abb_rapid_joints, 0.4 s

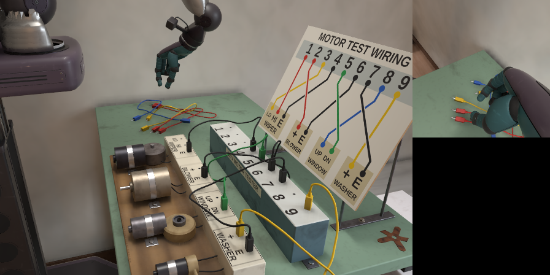R joints -21 48 -18 101 -135 -71 44, 383 124 162, -25 -13 -96, -45 89 -1, 9, tips 15 30 124, 15 65 126, 6 44 74, -10 40 66, -22 39 59. Torso joints 800. Base. Camera 148 -930 489, 30 85 -43, 94 -33 0
MoveAbsJ [-21.1,48.4,-18.0,101.3,-135.1,-70.7,44.0], vmax, fine, tool0;
g_MoveTo 9.4;
Set_thumb [14.8,29.6,124.4];
Set_index [15.2,64.5,126.0];
Set_middle [6.2,43.5,73.9];
Set_ring [-9.7,40.0,65.6];
Set_little [-21.5,38.9,59.2];
Set_torso [800.2];
Set_base [0.0,0.0,0.0];

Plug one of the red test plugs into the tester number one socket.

MoveAbsJ [-24.7,72.3,-16.9,78.1,-139.8,-82.4,56.7], vmax, fine, tool0;
g_MoveTo 9.5;
Set_thumb [14.8,29.7,124.3];
Set_index [14.5,64.7,125.2];
Set_middle [6.2,43.6,74.0];
Set_ring [-9.8,40.2,65.0];
Set_little [-21.1,39.7,58.8];
